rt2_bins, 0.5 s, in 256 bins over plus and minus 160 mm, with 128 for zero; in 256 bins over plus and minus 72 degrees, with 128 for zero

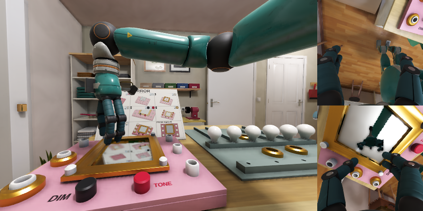R 481 1 95, 1 1 -100, -91 -41 -1, 54, tips 0 -36 145, 12 35 146, -12 35 146. L 320 301 218, 0 0 -100, 0 -100 0, 126, tips 0 75 145, 12 -74 147, -12 -74 147. Base. Head -20 2. Camera 185 -31 174, 94 -34 -3, -34 -94 0

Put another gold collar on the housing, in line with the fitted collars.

0 110 40 131 128 128 130 145 128 128 128 128 128 128 128 128 128 128 128 128 128 128 128 0 128 128 128 128 128 128 128 128 128 128 128 128 128 128
